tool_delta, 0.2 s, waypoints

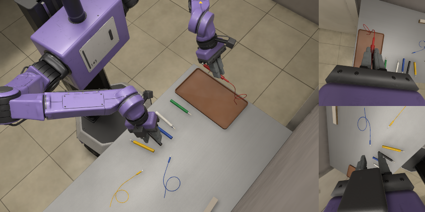R -76 965 373, 27 94 -19, -95 30 12, 36. L 163 928 605, 33 87 -37, -69 -4 -73, 11. Camera 1120, -5 89 46, 100 6 0

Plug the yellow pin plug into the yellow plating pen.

R518513520486506517500 L503486501503500500489
